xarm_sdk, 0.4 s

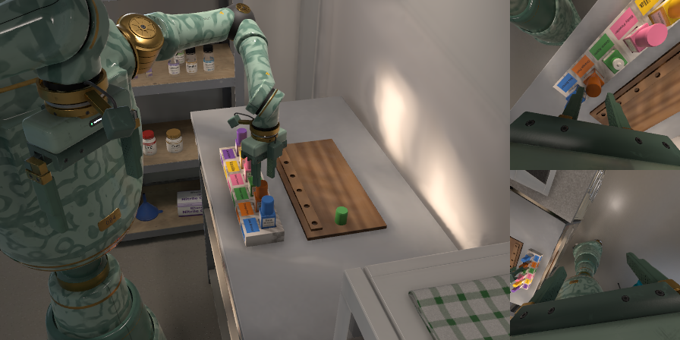R 408 -202 500, 0 0 -100, 0 -100 0, 110. L 301 355 130, 0 -1 -100, 21 98 -1, 40. Base. Camera 822 -502 879, -44 68 -59, 84 54 0
right.set_servo_cartesian([408.0, -202.2, 499.8, 180.0, 0.1, 0.0])
right.set_gripper_position(850)
left.set_servo_cartesian([301.0, 355.5, 129.6, -179.6, 0.2, 167.6])
left.set_gripper_position(306)
base.move(0.0, 0.0, 0.0)

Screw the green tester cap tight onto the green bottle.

right.set_servo_cartesian([408.2, -202.0, 499.7, 180.0, 0.1, 0.0])
left.set_servo_cartesian([354.7, 377.4, 142.4, -179.5, -0.2, 213.1])
left.set_gripper_position(337)
base.move(0.0, -0.1, 0.0)
